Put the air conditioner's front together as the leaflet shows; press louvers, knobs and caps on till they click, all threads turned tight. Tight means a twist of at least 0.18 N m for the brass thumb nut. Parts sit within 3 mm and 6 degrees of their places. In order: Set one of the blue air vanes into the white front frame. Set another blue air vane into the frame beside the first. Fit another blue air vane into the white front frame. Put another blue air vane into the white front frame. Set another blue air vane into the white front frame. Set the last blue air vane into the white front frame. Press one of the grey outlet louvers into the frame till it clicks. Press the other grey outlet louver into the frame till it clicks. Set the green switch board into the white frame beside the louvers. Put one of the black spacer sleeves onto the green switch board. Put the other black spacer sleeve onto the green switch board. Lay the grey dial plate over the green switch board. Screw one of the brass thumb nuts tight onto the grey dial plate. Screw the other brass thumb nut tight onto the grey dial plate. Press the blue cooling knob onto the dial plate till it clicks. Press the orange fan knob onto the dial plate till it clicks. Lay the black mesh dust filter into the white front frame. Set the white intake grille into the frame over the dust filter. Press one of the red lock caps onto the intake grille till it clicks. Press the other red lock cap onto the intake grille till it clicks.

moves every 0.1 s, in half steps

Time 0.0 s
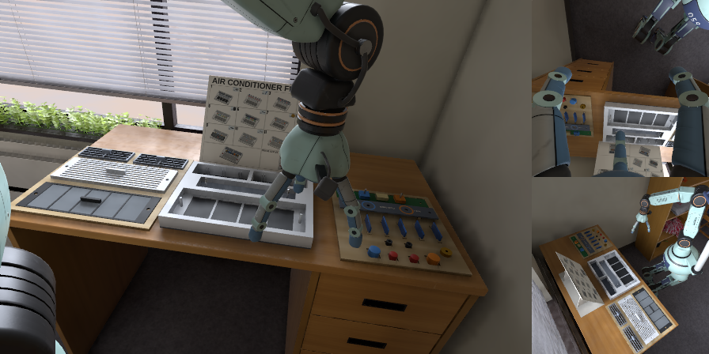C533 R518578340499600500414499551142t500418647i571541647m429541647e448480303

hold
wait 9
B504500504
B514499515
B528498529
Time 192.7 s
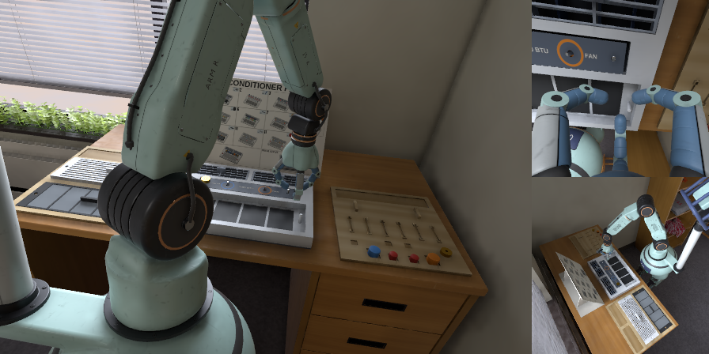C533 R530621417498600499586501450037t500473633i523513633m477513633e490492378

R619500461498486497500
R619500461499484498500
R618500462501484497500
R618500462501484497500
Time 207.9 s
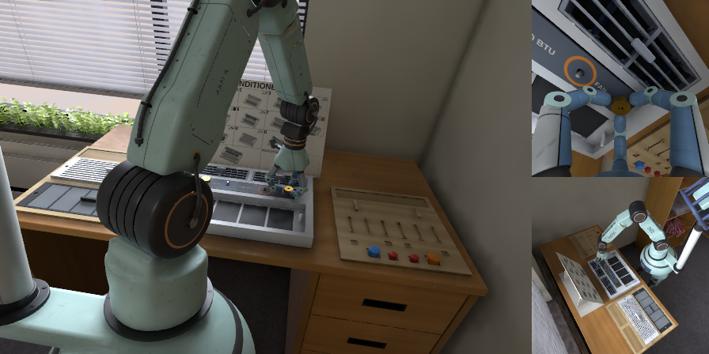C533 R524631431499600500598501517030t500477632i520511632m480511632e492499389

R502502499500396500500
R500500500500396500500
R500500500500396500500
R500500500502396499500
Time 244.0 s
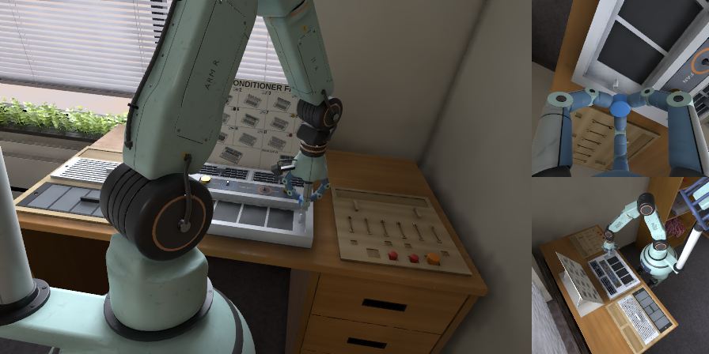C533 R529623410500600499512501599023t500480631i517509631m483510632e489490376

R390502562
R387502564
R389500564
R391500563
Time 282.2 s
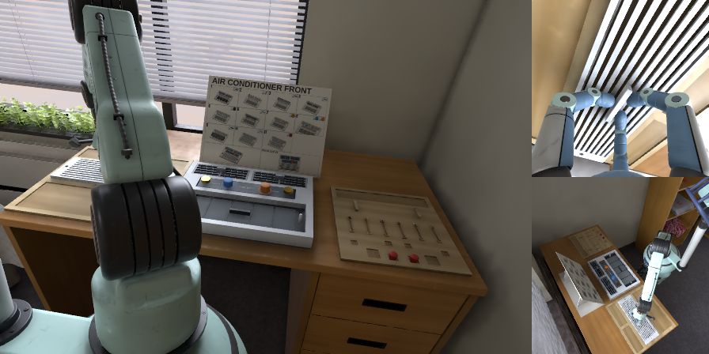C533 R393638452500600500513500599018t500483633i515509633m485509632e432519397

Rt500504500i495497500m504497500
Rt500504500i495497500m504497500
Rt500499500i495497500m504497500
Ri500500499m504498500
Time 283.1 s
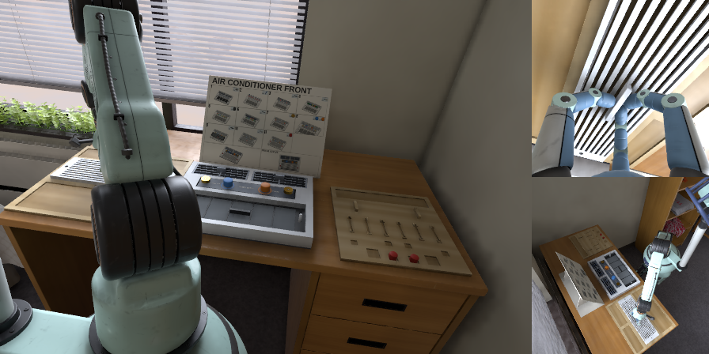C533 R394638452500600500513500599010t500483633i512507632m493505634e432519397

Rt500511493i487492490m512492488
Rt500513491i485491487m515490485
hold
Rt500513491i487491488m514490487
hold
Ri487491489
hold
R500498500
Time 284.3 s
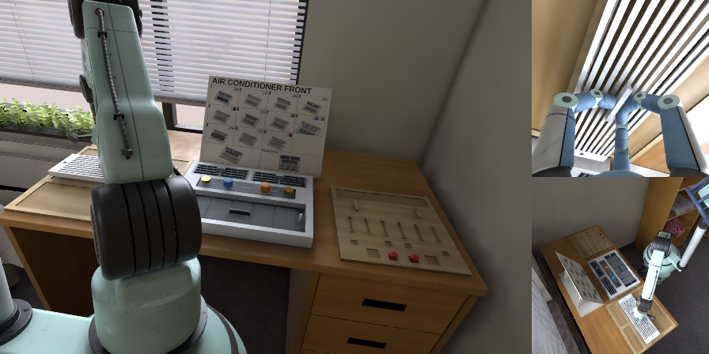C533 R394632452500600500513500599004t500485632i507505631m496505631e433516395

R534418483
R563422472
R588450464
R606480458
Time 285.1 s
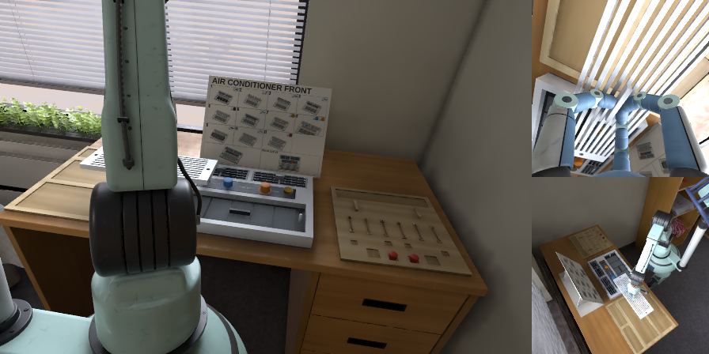C533 R431617437499600500513500599004t500485632i507505631m496505631e455494377

R614500452
R612498453
R615498454
R615500454
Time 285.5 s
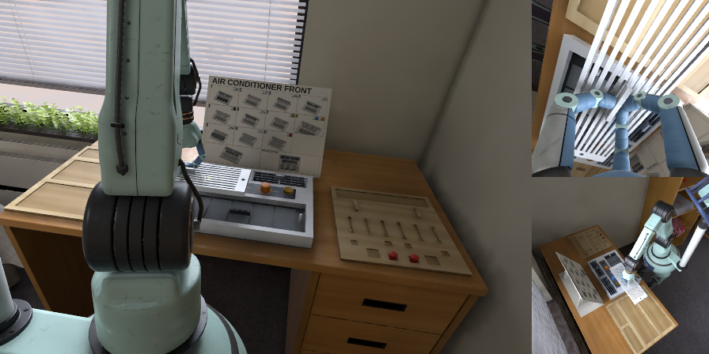C533 R455617426499600500513500599004t500486632i507505631m496505631e464488369

R615500454
R612500453
R606502458
R594508462
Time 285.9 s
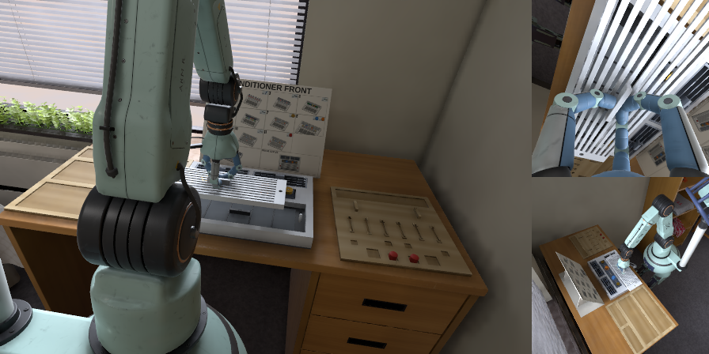C533 R480617416499600501513499599004t500486632i507505631m496505631e470486363

R572522472
R549532481
R527528490
R511520498
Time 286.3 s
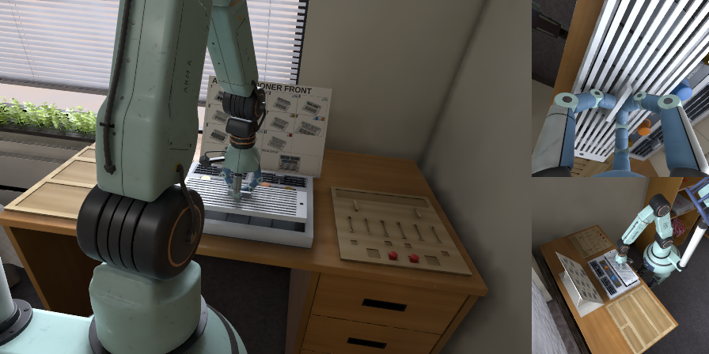C533 R491622412499600500513500599004t500486632i507505631m496505631e474487365

R503510501
R500504500m514488485
hold
hold
hold
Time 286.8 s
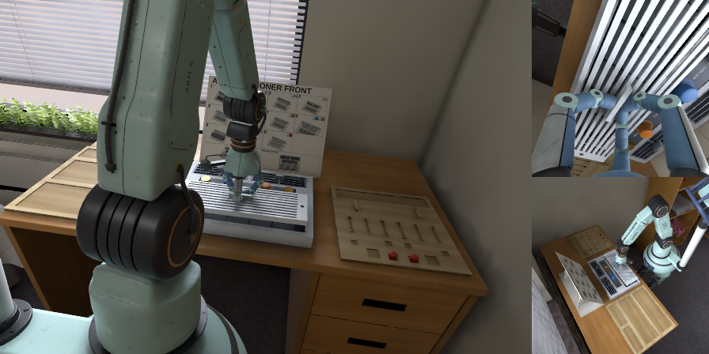C533 R491624412499600500513500599004t500486632i507505631m496505631e475488367

R500500500502500499500
R500504500
R500508500503502501500
R500510500
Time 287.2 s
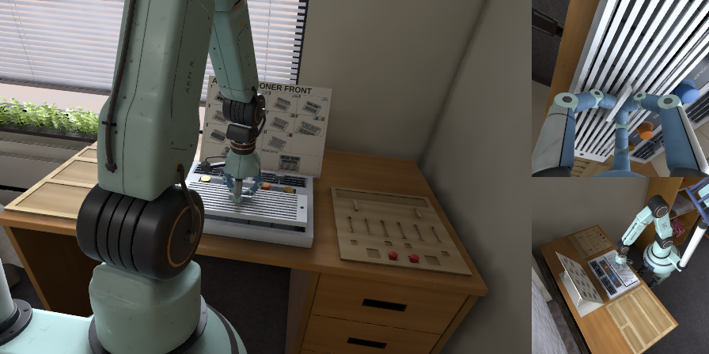C533 R491625412500600502514498599004t500486632i507505631m496505631e475488367

R500510500
R500508500
R500508500
R500510500
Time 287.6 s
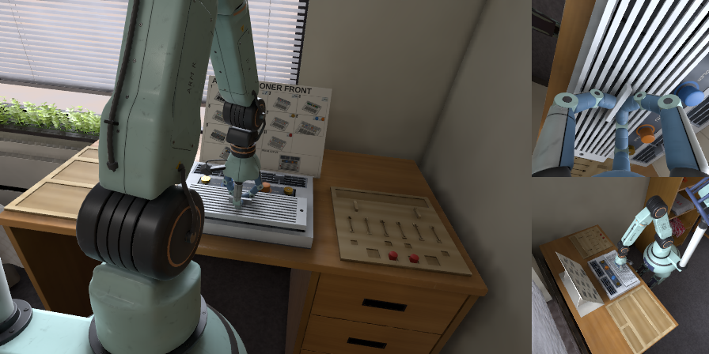C533 R492628412500600502514498599004t500486632i507505631m496505631e476489369

R500510500
R500508500
R500508500
R500508500
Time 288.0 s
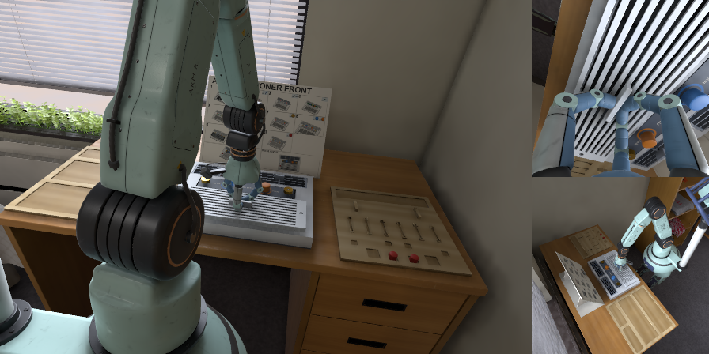C533 R492630412500600502514498599004t500486632i507505631m496505631e476490371

R500510500
R499510498
R500508500
R500508500
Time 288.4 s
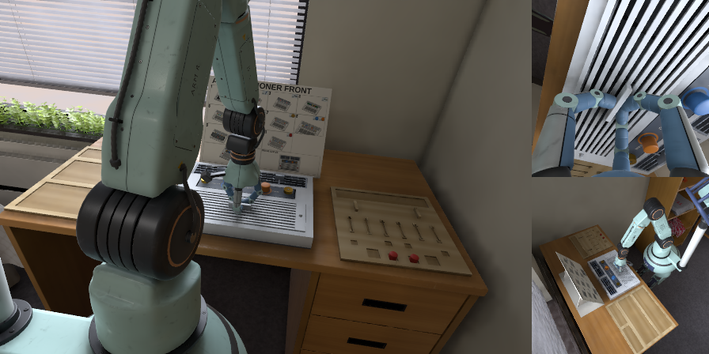C533 R492632412500600502514498599004t500486632i507505631m496505631e477491373

R500506500t500512493m514488484
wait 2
Rt500509494i490493491m511491488
Rt500503498i496497497m504496496
R500498500t500499500i501500500m499500500
Rt500497500i503502500m497502500
Rt500495500i504503500m496503500
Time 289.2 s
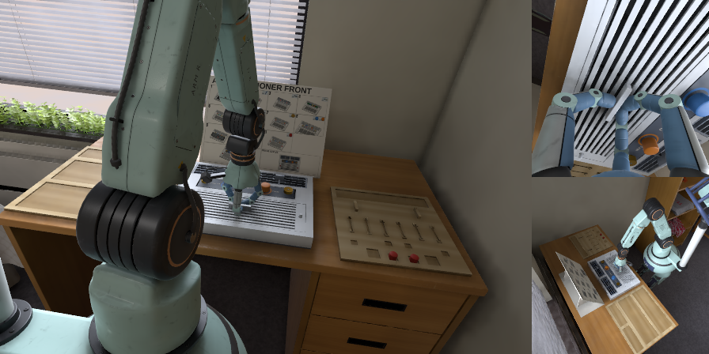C533 R491632412500600502514498599007t500483633i508506631m494506632e477492373

Rt500494500i507503501m491504501
Rt500497500i506503501m491503501
Rt500501500i505502501
hold
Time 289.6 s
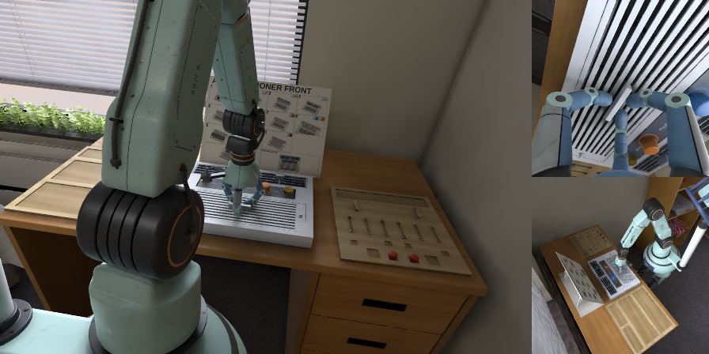C533 R491632412500600502514498599021t500479633i515509632m485509632e477492373

R500492500m498500500
R500480500t500499500i502501501m497501501
R511462495t500496500i504502501m495502501
R527450490m496502500
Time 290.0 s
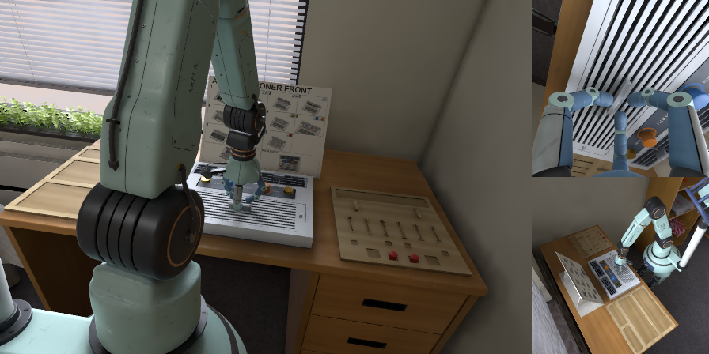C533 R492628411499600502514498599025t500479633i517510633m482510633e476489369

R559456482
R593476472499498498500
R615490466
R619498464
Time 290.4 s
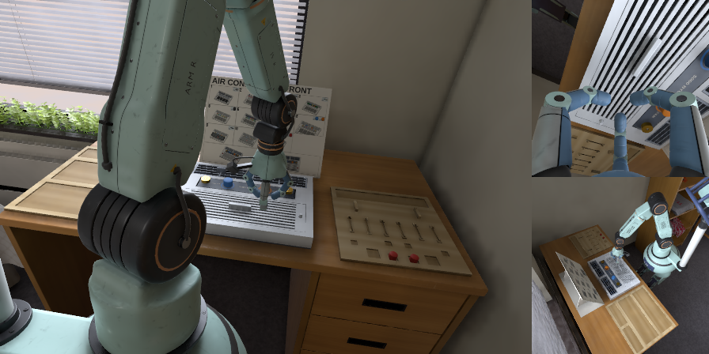C533 R510621406499600502513498599030t500477633i520512633m480512633e480487364

R619502461497500499500
R622502461
R620500462498498497500
R622500461498498497500
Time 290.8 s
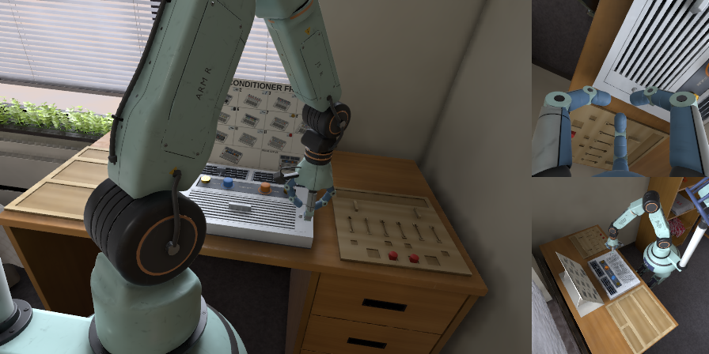C533 R536621398499600502513498599030t500477633i520512633m480512633e491491365

R622502461
R622502461
R620502462499498498500
R622502461
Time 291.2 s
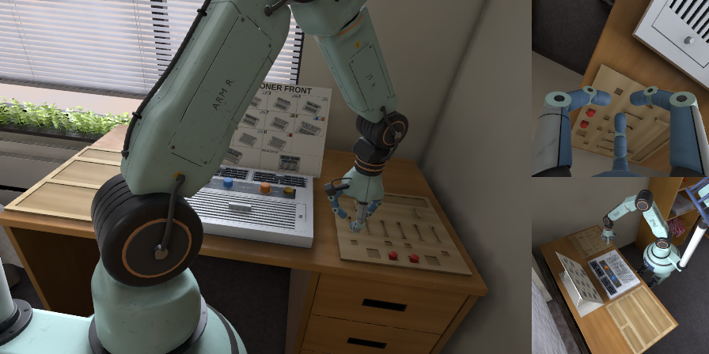C533 R562621390499600501512499599030t500477633i520512633m480512633e506497364

R613512465496498498500
R599524469
R573538478
R548548486
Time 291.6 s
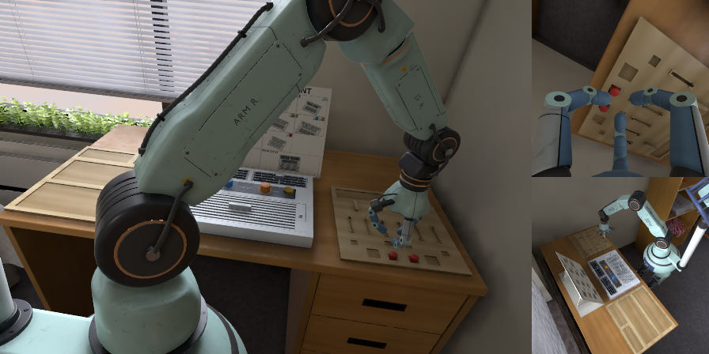C533 R582625383499600500511500599030t500477633i520512633m480512633e521506363

R523542495
R509530499
R503516501
hold
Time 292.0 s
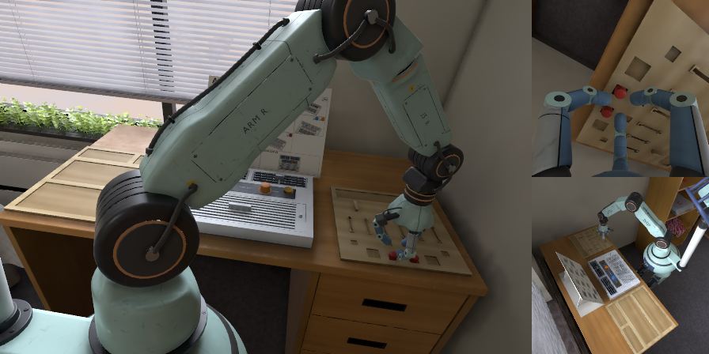C533 R587633382500600500511500599030t500477633i520512633m480512633e525511364

hold
hold
hold
R497508499
R497518499
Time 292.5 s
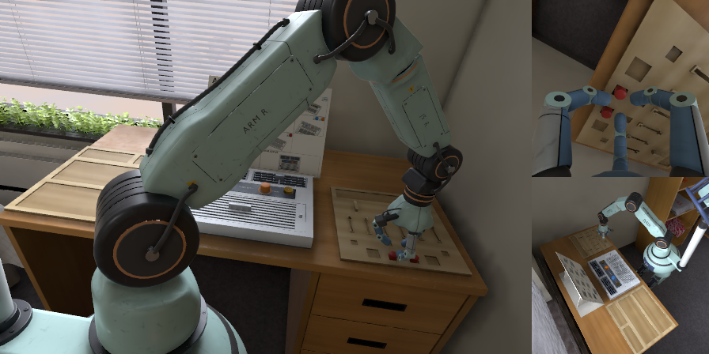C533 R587634382500600500511500599030t500477633i520512633m480512633e525511365

R500526500501500502500
R500532500503500501500
R500528500
R498516501
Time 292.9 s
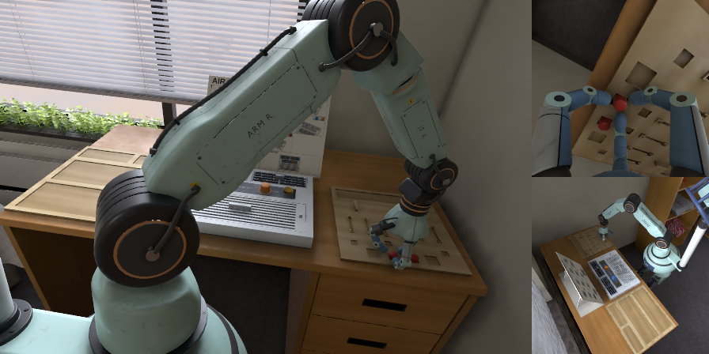C533 R587640382500600501511499599030t500477633i520512633m480512633e528514365

R500508500
hold
Ri501500500
Rt500499500
Rt500506500i496497500m504498500
Rt500505500
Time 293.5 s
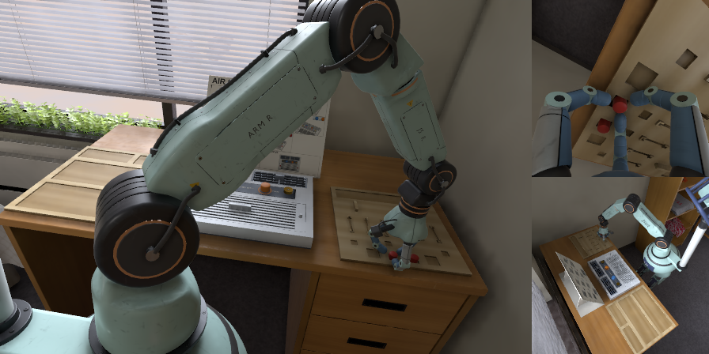C533 R587641382500600501511499599030t500477632i520512632m480512632e528515365

Rm504498500
Rt500503500i496498500m504498500
Ri496498500m504498500
Rt500503500i496498500m504498500
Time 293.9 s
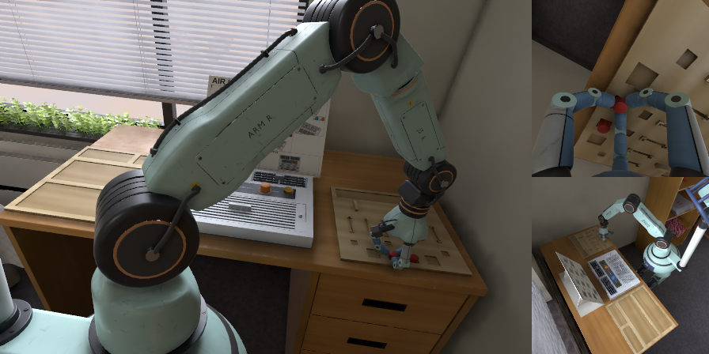C533 R586641382500600501511499599018t500483632i514508632m485509633e528515365

Rt500501500i498499500m500499500
Rt500500499i498499498m502499498
Rt500502498i496498497m504497497
hold
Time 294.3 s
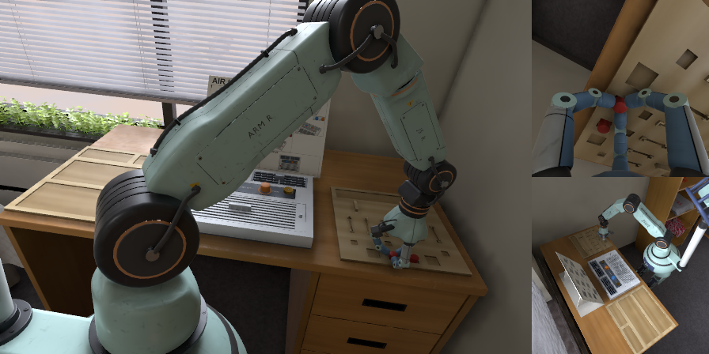C533 R586641382500600501511499599016t500483632i513508632m486508632e528515365

Rt500503499i496498498m505498498
hold
hold
R500492500m504498498
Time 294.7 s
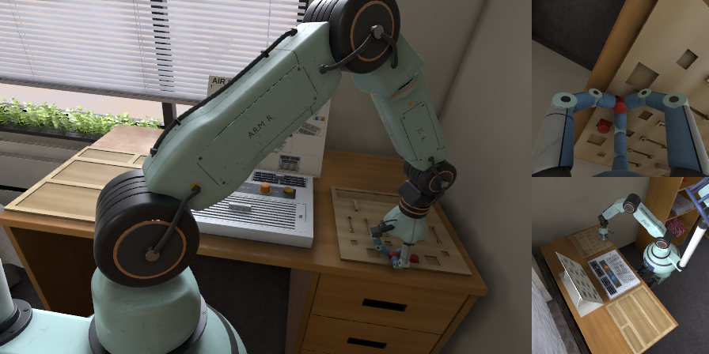C533 R586641382500600501511499599015t500484632i513507632m486508632e528515365

R498482501
R498466501
R492446503
R469428507
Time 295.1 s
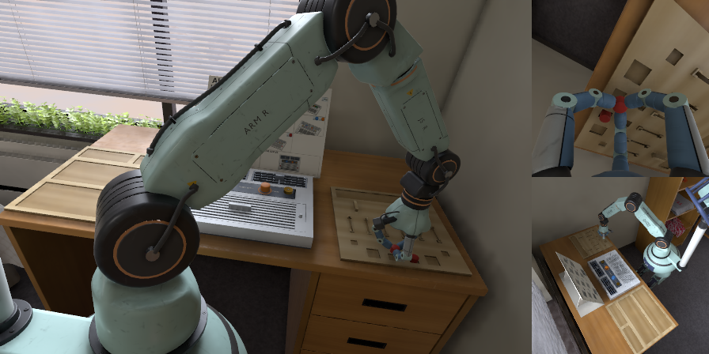C533 R586634382500600501511499599015t500484632i513507632m486508632e525510364

R445420513
R412444522
R386476529
R375494531499500503500
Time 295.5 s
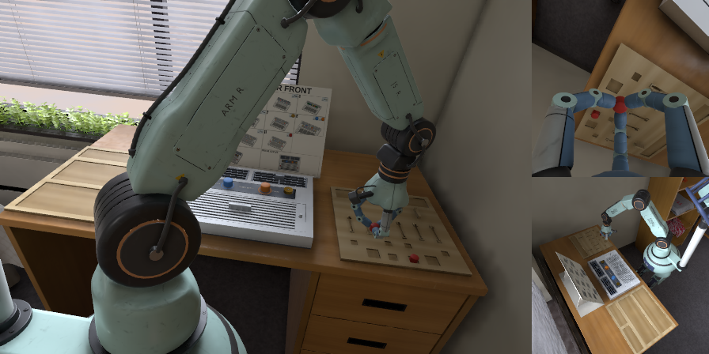C533 R568622387501600501511499599015t500484632i513507632m486508632e509498364

R375498531
R372500533
R375500531499502503500
R374500532
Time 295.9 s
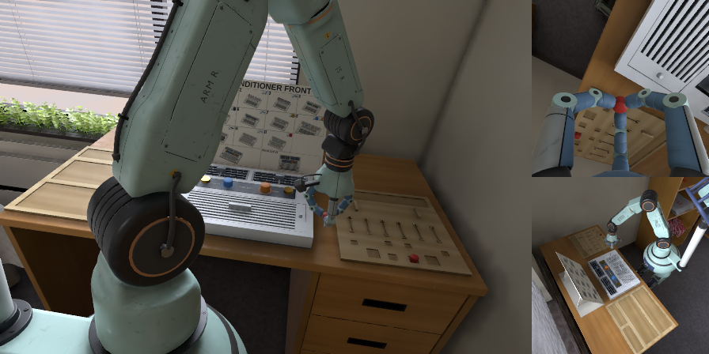C533 R540621393500600500511500599015t500484632i513507632m486508632e493491364

R376500532
R375502534
R375502531
R374500532
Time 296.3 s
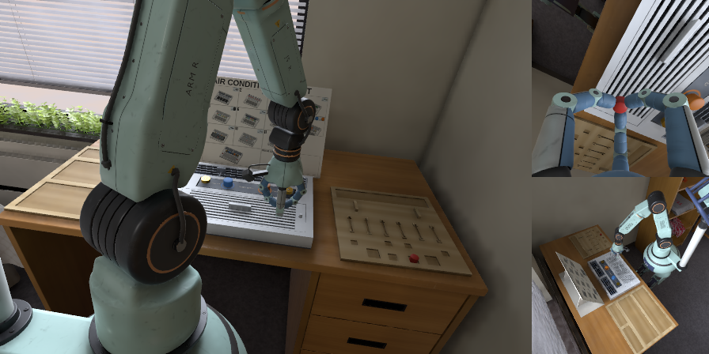C533 R513621400500600500512500599015t500484632i513507632m486508632e480487362

R376500532
R373500535499502503500
R375500534
R375500534
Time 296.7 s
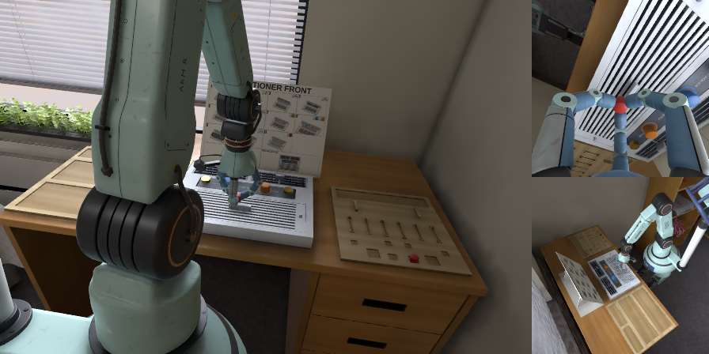C533 R486621407500600499513501599015t500484632i513507632m486508632e472485361

R373500535
R379500533
R390504528
R411514523500502504500
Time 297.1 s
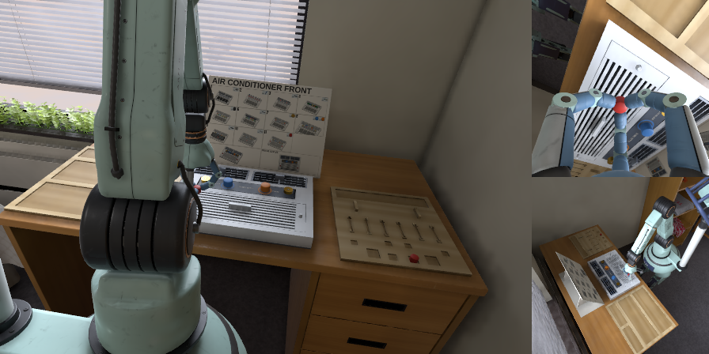C533 R460621413500600499513501599015t500484632i513507632m486508632e465486365

R433524518
R462526512
R484522508
R495512503
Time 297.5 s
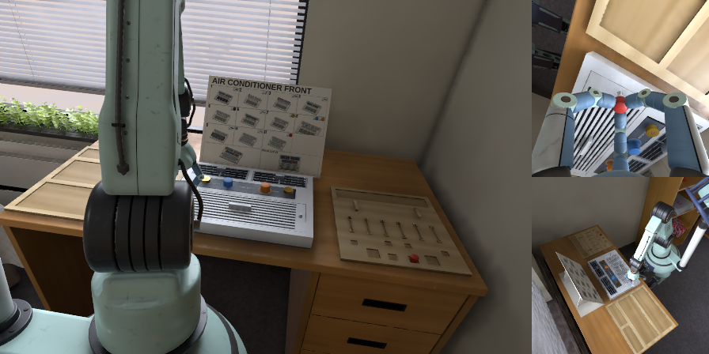C533 R451626415499600499513501599015t500484632i513507632m486508632e462489371

R500506500
hold
hold
hold
R500502500
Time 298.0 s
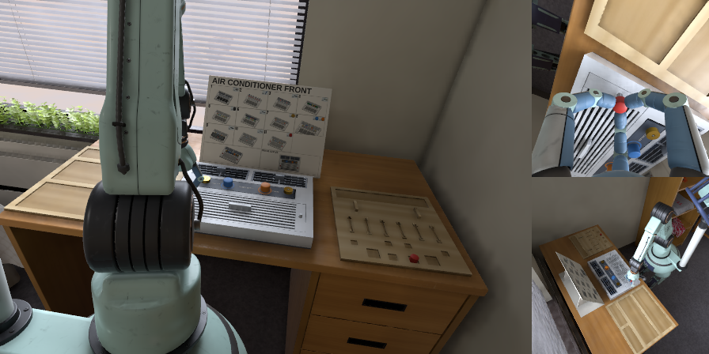C533 R451627415498600499513501599015t500484632i513507632m486508632e462490371

R502504499
R502506499501500497500
R502508499
R500510500
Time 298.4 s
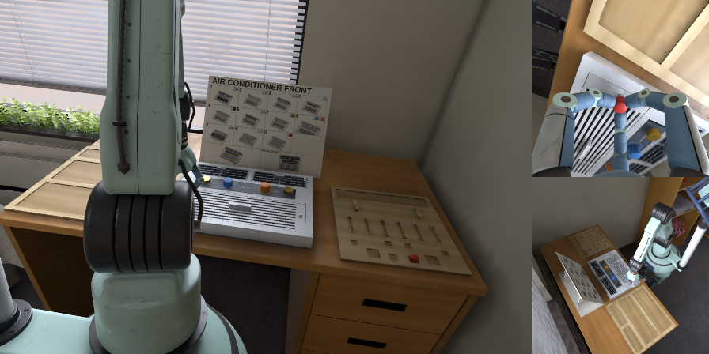C533 R451628415500600500513501599015t500484632i513507632m486508632e462490372

R501510502
R501510502
R500510500
R500510500
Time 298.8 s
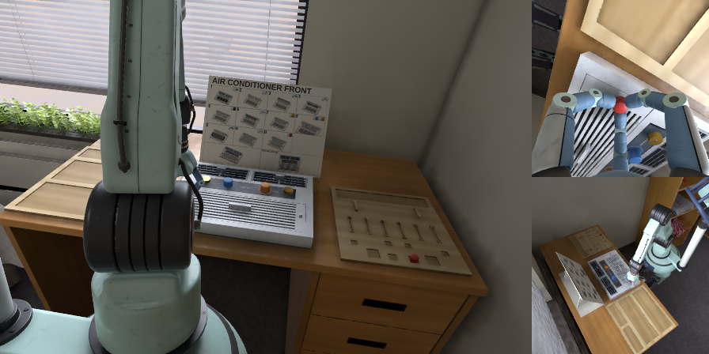C533 R451631415500600499513501599015t500484632i513507632m486508632e462491374

R500508500
R500506500
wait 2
R500500500i497497499m504497498
hold
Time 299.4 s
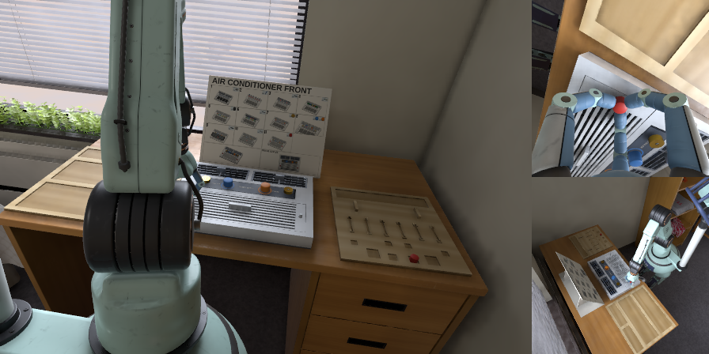C533 R451631415500600500513501599015t500484632i513507632m486508632e461492375

hold
hold
hold
hold
R500500500t500502499i497499498m502498498
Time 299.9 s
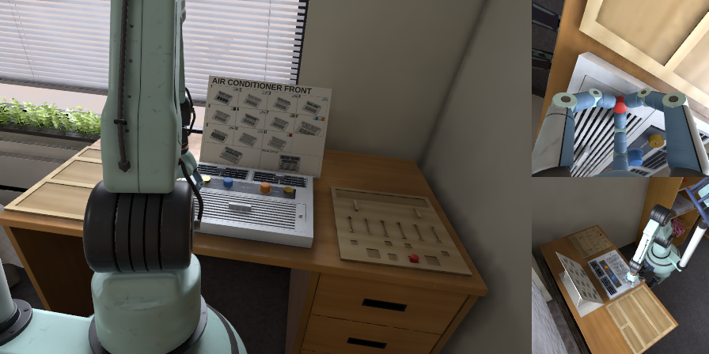C533 R451631415500600500513501599015t500484632i514507632m486508632e461492375

Rt500501500i499500500m501499500
R500498500t500498500i501501500m499501500
R500494500t500496500i503502500m497502500
R500490500t500496500i504502500m496502500
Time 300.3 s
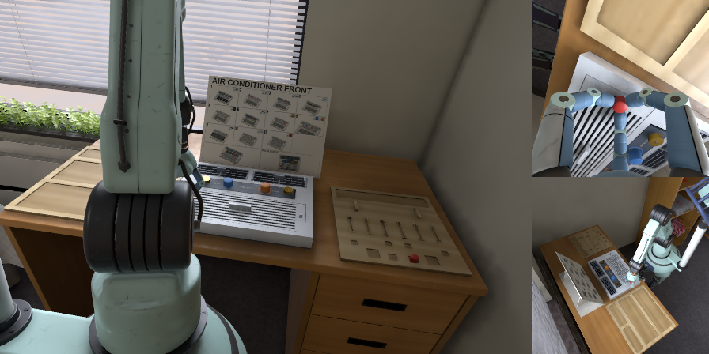C533 R451631415500600499513501599020t500481632i515508633m484509632e462492375

R500486500
R500486500i503502500m498501500
R500490500t500499500
R500494500i501501500
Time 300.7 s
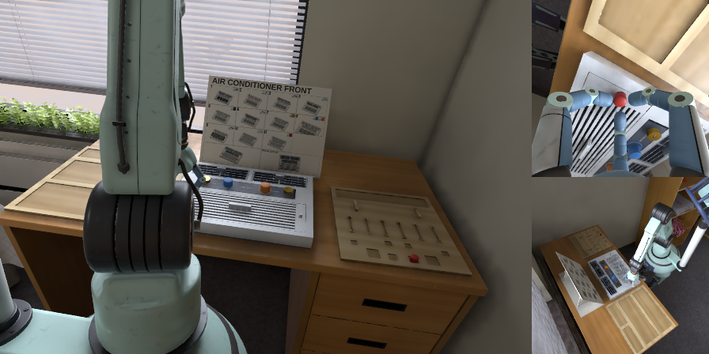C533 R451628415500600500513500599026t500479632i518510633m482510632e462490372

hold
hold
Rt500505500i495498500m504498500
hold
Rm504498500
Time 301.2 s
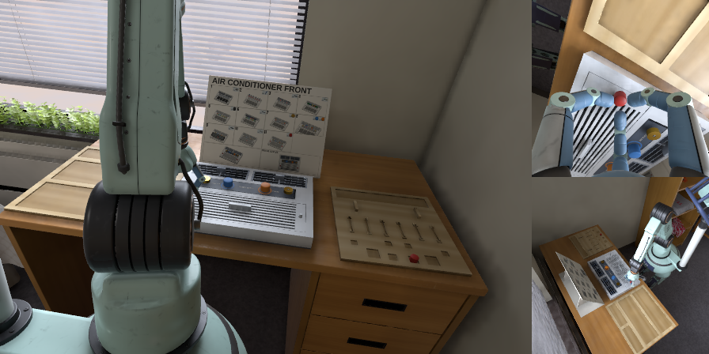C533 R451628415500600500513501599020t500482632i516509633m484509633e462490372

Rt500504500i496497500m504498500
Ri496497500m504498500
Rt500504500i496497500m504498500
Rt500504500i495497500m504498500
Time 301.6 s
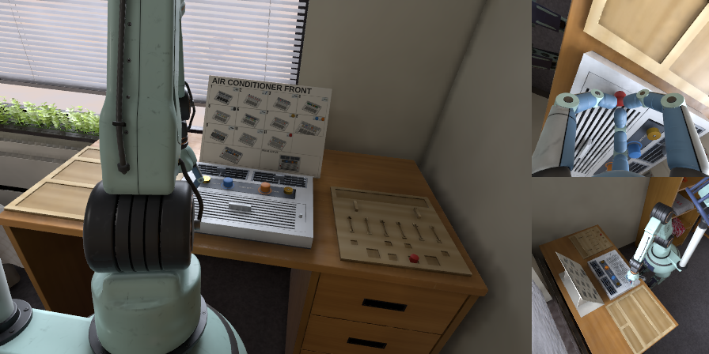C533 R451628415500600499513501599010t500487632i511506633m488507633e462490372

Rt500504500i495498500m504498500
Rt500504500i495498500m504497500
Rt500504500i495497500m504497500
Rt500504500m505497500
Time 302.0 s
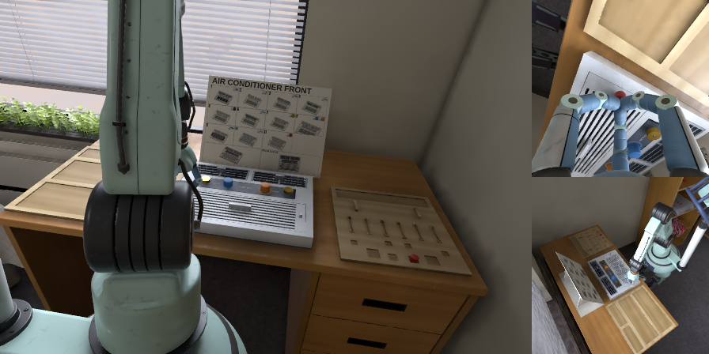C533 R451628415500600499513501599000t500492633i506504634m492504633e462490372

Ri499499499m502499499
Rt500503498i495497496m505498497
Rt500503498
Rt500503498
R500502500
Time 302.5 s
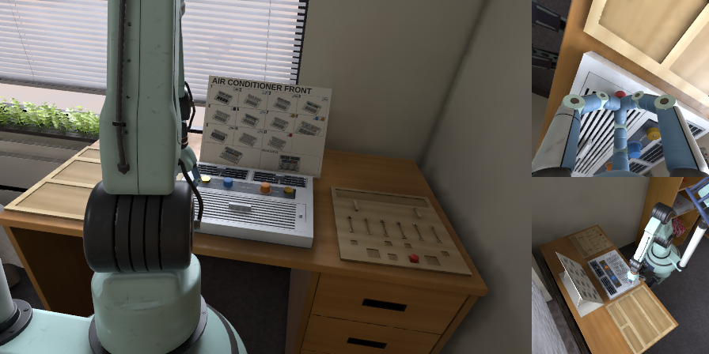C533 R451628415500600500513501599000t500492633i506503634m493504634e462490372

R500506500
R500512500
R500516500
R502520499t500505497i492496495m507496495
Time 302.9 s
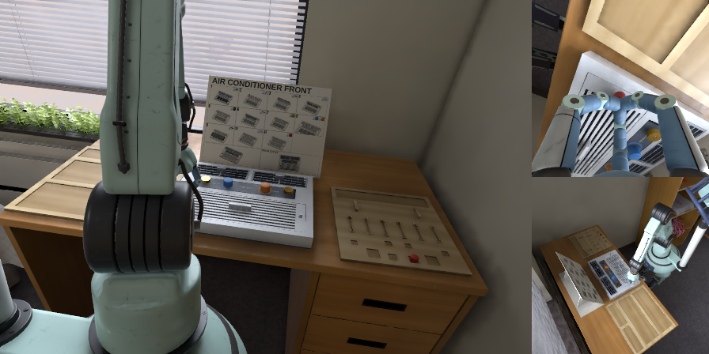C533 R451629416500600500513500599000t500493632i506503632m493503632e462490373

R499522498t500509494i486493490m514493490
R499524498t500513491i480490484m519490484
R501526497i481490485m519490485
R501526497
hold
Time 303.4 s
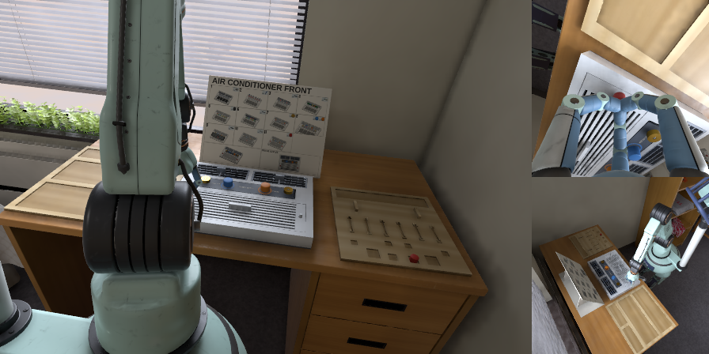C533 R451629416500600500513500599000t500494630i505503631m494503631e462491373

hold
R501516497
R502502496m517491487
R517480494t500505496i490494492m511495492
R539460490t500492500i504502498m497502498
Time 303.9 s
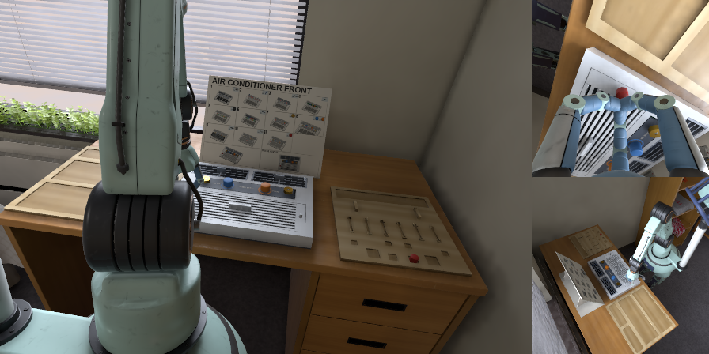C533 R454626415500600500513501599000t500493631i505503632m494503632e463490371

R572462483500498500500t500484502i514508500m487508500
R603482476t500484503i515509501m486509501
R617496472t500490501m489507502
R620498472499500498500
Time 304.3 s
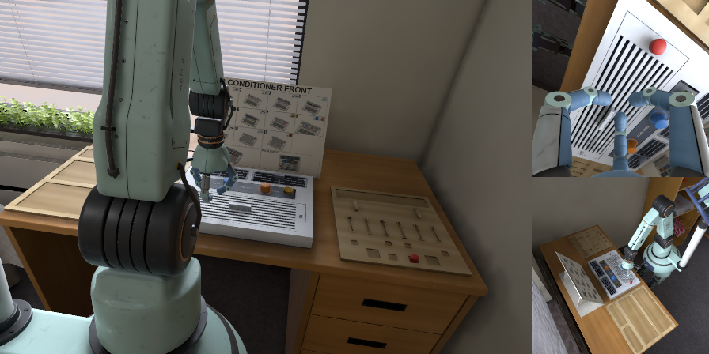C533 R472622410499600500513500599027t500478633i518511632m482511632e469486363

R620500472
R621500471
R621500471498498497500
R623500470
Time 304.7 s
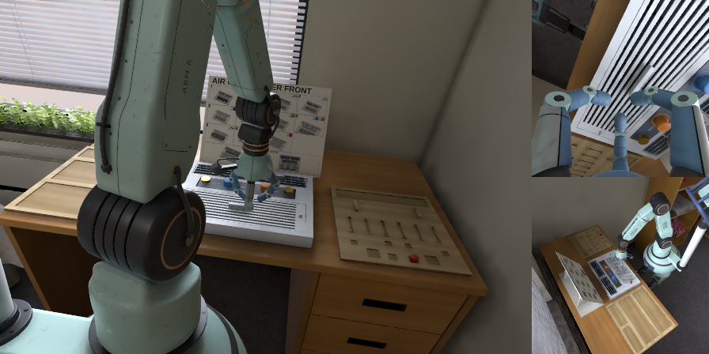C533 R502622404499600499512501599031t500477632i521512632m480512633e476486363

R621500471
R622500473
R624500472
R624500472
